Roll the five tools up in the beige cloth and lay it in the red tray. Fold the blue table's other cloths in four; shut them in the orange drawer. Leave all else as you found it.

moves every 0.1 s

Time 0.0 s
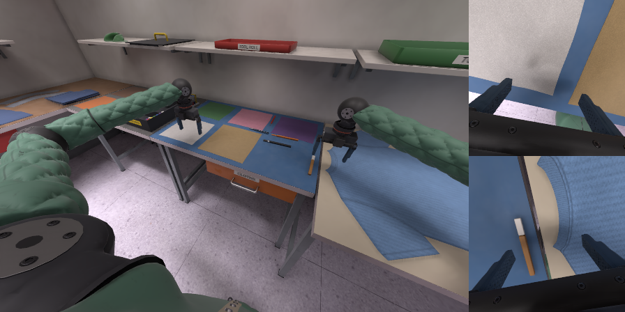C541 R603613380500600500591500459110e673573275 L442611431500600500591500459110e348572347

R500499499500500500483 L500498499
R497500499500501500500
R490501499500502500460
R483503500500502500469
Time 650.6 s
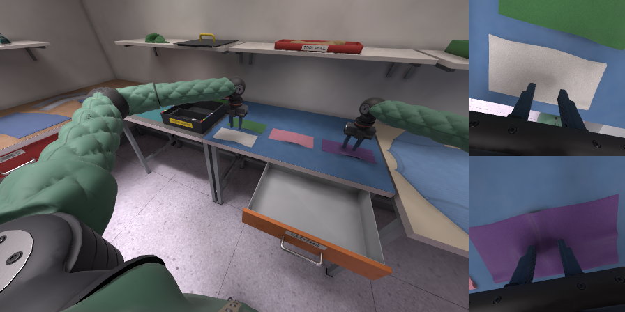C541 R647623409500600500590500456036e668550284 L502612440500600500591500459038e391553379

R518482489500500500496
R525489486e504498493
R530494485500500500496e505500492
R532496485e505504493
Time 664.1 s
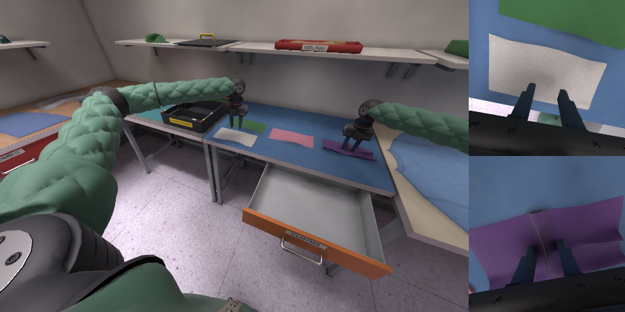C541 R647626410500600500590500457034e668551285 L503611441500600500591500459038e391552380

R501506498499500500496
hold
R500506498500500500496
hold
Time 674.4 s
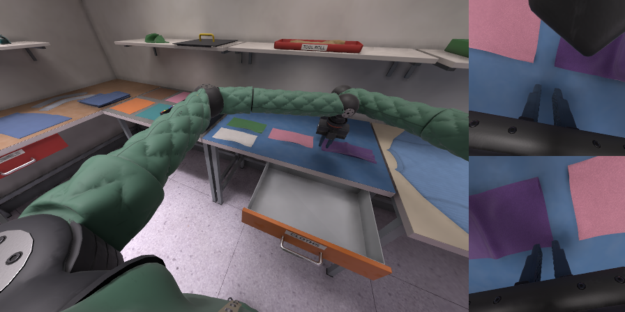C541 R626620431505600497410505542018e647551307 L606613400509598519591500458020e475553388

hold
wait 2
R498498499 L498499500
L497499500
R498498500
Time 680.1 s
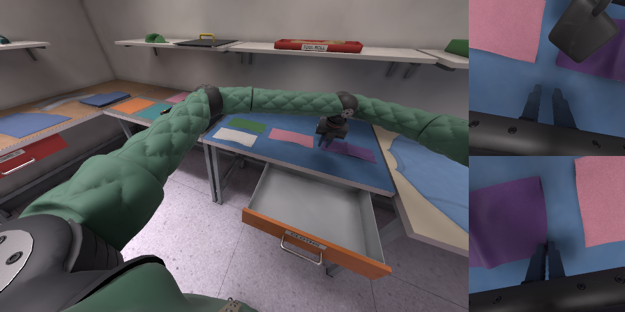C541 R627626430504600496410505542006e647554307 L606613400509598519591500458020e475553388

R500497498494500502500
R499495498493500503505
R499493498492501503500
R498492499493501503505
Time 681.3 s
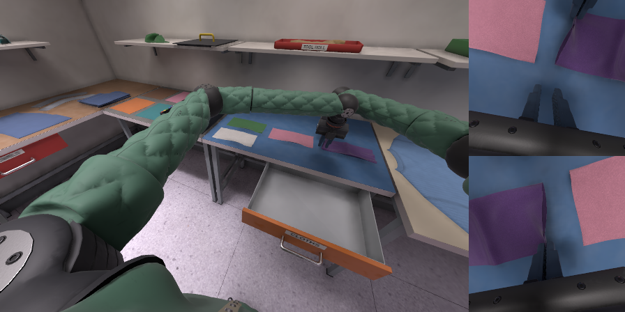C541 R627623430497598482410505542002e640555313 L606613400509598519591500458020e474553388

R499500499497500501500 L507505508496500500500
R498501500497500501500 L512509513495500500500
R499501500497500501500 L515510515494500501500
R499500499497500501500 L516509515493501501500e527512492
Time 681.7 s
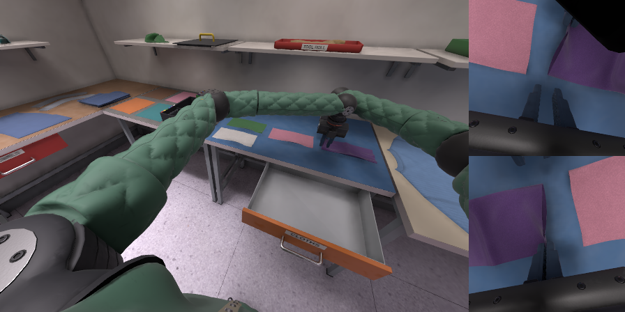C541 R627624430495597477409505542002e637556315 L612617406508599510591497458020e480557386

R499500498498500501500 L513509514494500500500
L509506510496500500500
R499499499499500500500 L506504507497500500500
L503500503
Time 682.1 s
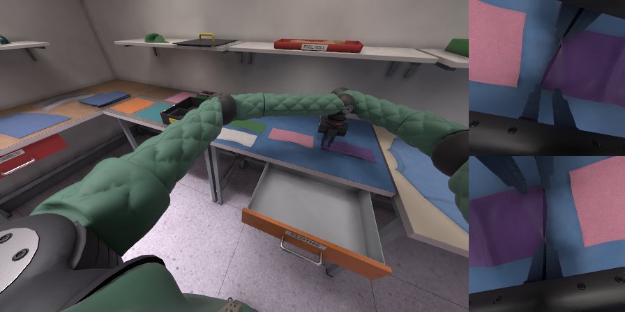C541 R626624430494597476409505542002e636557316 L616621410507600504591495458020e486559385

hold
hold
L499501500
L499504500
L498507500
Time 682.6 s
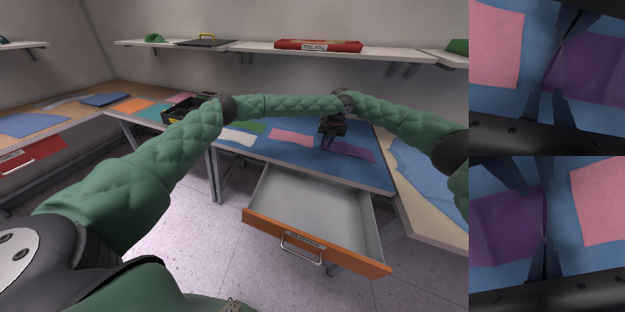C541 R626624430494597475409505542002e635557316 L616622410507600504591495458020e487560384

L498509500
R498498499 L498509501
L498508500
L498505500
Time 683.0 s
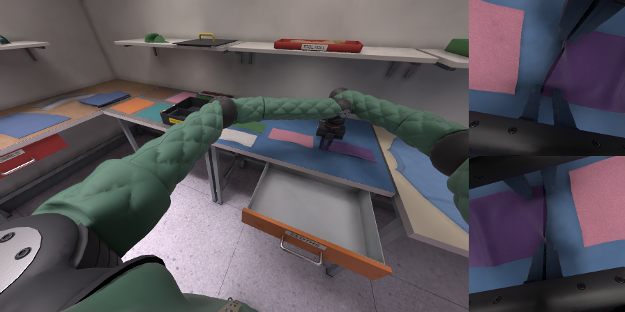C541 R626624430494597475409505542002e635557316 L615626411507600504591495458020e487562384

L498503500
hold
L499502500
hold
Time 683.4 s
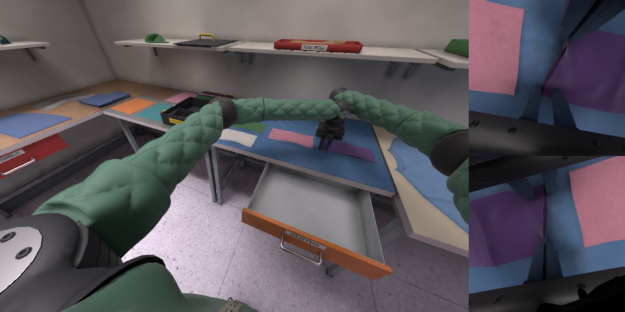C541 R626624430494597475409505542002e635557317 L615626411507600504591495458020e487563385

hold
L499501500500500499497
hold
L500501500500500500494
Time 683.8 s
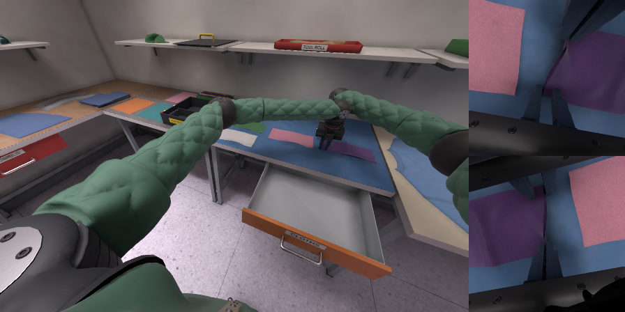C541 R626624430494597475409505542002e635557317 L615626411508600504591495458014e487563385

hold
L501501499500500499497
hold
L500501499500500499497
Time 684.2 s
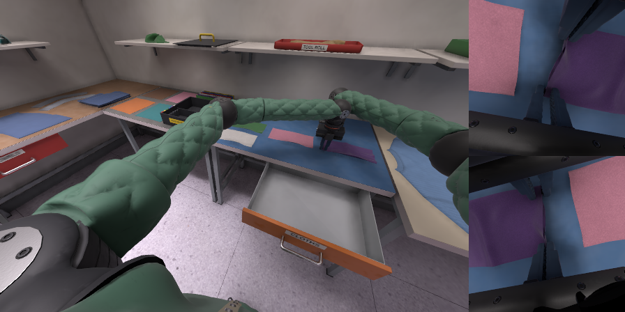C541 R626624430494597475409505542002e635557317 L616626411508600504591495458010e487563384

hold
L501501498501500500497
hold
L502502498500500500497
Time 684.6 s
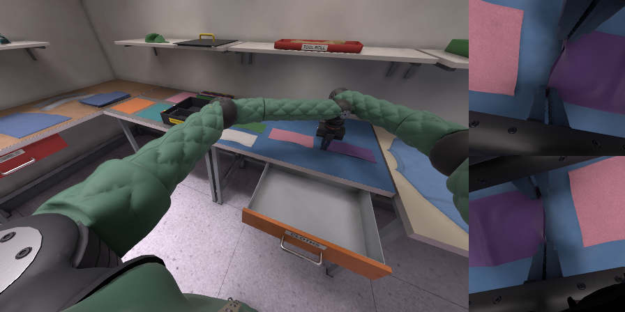C541 R626624430494597475409506542002e635557317 L616626411507600504590495458005e487563384

L501502498
L501504498
L502504498
hold
hold
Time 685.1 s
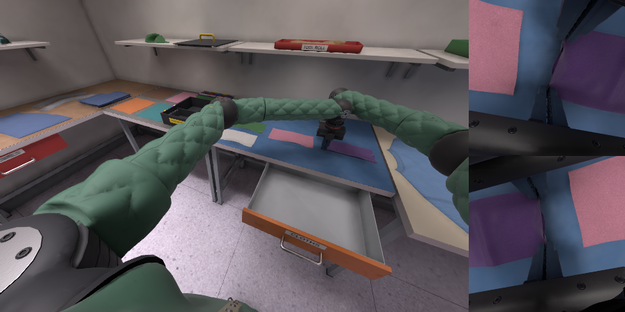C541 R627624430495597475409506542002e635557317 L616626411507600504590495458004e488563384

hold
R501496498500500499500 L501500497500500498500
R501493497500500498500 L501496497500500497500
R501490496500500496500 L502491496500500496490
R501488496500500496500 L501487496499500496500e501500500
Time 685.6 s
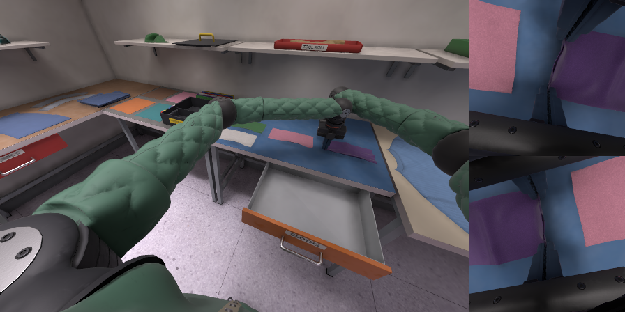C541 R627623430497597475410508542002e636555316 L617624410510599504590492458002e486563384

R500487496500500496500e490495507 L500484497499500495500
R499489496500500496500 L500484497500499496500
R499491497500500497500 L500488497500499497500
R499495498499500498500 L501492498500500498500
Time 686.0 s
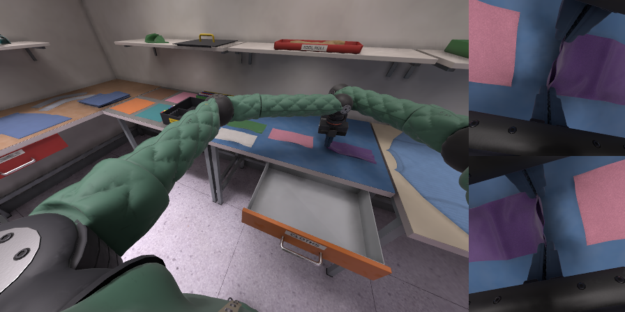C541 R628619428502597475410513542002e637552315 L617619409516599504590487458002e484560386

R499496499
R499498499500500499500 L499498499
hold
hold
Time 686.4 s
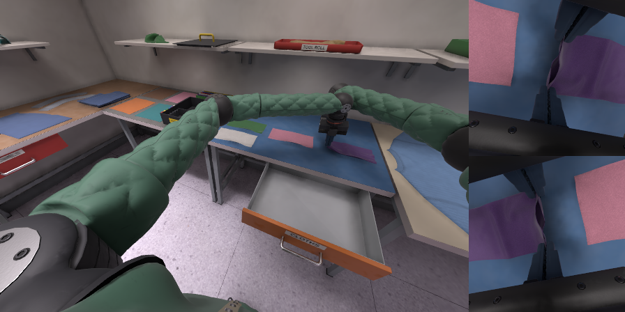C541 R628619428504597475410514542002e637551315 L617619409516599504590486458002e483560385

R498498499
R499496498 L500495498500500499500
R502489494 L502489495
R505480489501500499500 L504481491501500499500
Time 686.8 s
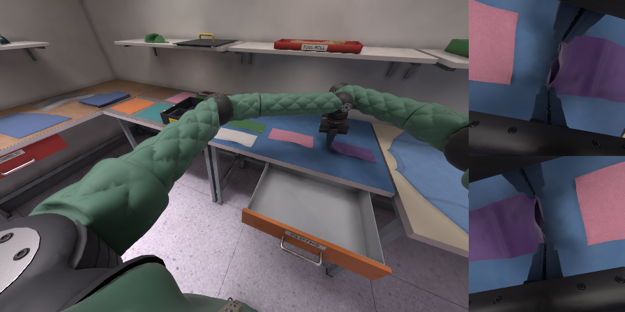C541 R628617427504597475410514542002e638550314 L618617408517598503590486458002e483560385

R508472485502500499500 L507473485502500499500
R509468483502500500500 L509467483
R509466483502500500500e510487490 L510465483502499499500
R507468483502500500500 L508467483
